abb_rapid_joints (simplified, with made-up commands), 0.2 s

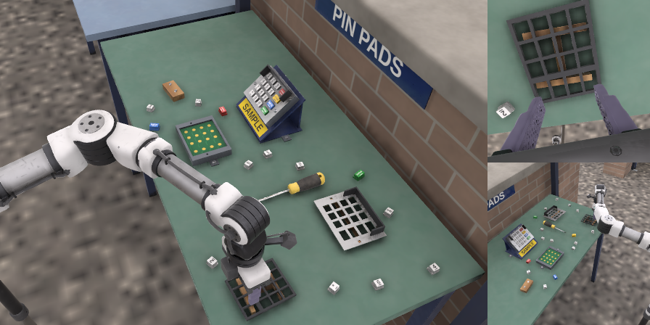R joints -38 98 91 79 -98 -90 -69, 839 -23 71, 1 -1 -100, 46 -89 1, 60. Torso joints 631. Base. Camera 826 -461 913, 1 68 -73, 100 -1 1
MoveAbsJ [-37.8,98.3,90.6,79.0,-98.2,-90.2,-69.0], v10, fine, tool0;
g_MoveTo 59.8;
Set_torso [631.1];
Set_base [0.0,0.0,0.0];

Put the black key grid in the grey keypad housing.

MoveAbsJ [-38.4,97.5,91.0,80.1,-97.6,-89.5,-69.3], v50, fine, tool0;
